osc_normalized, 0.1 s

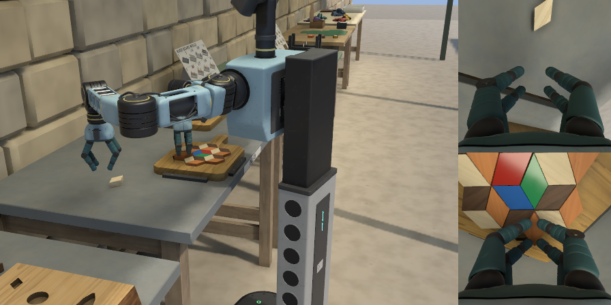R 351 55 62, 0 0 -100, -71 70 0, 7, tips 19 -12 130, 19 11 130, -19 10 130, -19 -11 130. L 394 388 116, 0 0 -100, -80 -60 0, 31, tips 18 24 131, 19 -23 131, -19 -23 131, -19 24 131. Base. Camera -699 1342 672, 52 -78 -35, -84 -55 -1

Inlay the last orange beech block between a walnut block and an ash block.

[-0.002, -0.001, -0.008, 0.000, 0.000, 0.000, 1.00, 0.000, 0.000, 0.000, 0.000, 0.000, 0.000, 0.000, 0.000, 0.000, 0.000, 0.000, 0.000, 0.000, 0.000, 0.000, 0.000, 0.000, 0.000, 0.44, 0.000, 0.000, 0.000, 0.000, 0.000, 0.000, 0.000, 0.000, 0.000, 0.000, 0.000, 0.000, 0.000, 0.000, 0.000]
